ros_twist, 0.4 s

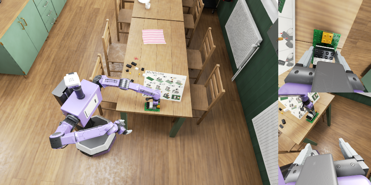R 505 -71 1092, 31 57 -76, 88 -48 0, 94. L 608 370 800, 0 0 -100, 35 -94 0, 72. Base. Camera 772 -556 2431, -19 51 -84, 91 40 4

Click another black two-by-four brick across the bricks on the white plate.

right_twist: {linear: {x: 0.000, y: 0.000, z: 0.000}, angular: {x: 0.00, y: 0.00, z: 0.00}}
right_gripper: {position: 0.094}
left_twist: {linear: {x: -0.069, y: 0.002, z: 0.117}, angular: {x: 0.00, y: 0.00, z: -0.09}}
left_gripper: {position: 0.083}
cmd_vel: {linear: {x: 0.000, y: 0.000}, angular: {z: 0.000}}
